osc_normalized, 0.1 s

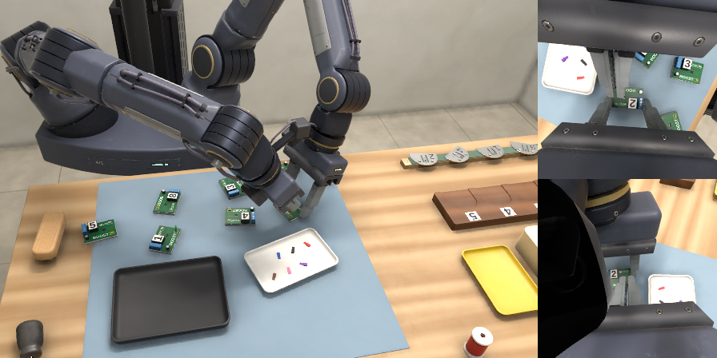R 413 343 44, -30 43 -85, 83 56 0, 3. L 382 355 17, 20 -29 -93, -82 -57 0, 54. Camera 1014 278 636, -75 3 -67, 1 100 4

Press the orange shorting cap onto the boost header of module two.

[-0.003, 0.006, -0.009, 0.003, 0.006, 0.000, 1.00, 0.000, 0.000, 0.000, 0.000, 0.000, 0.000, 0.23]
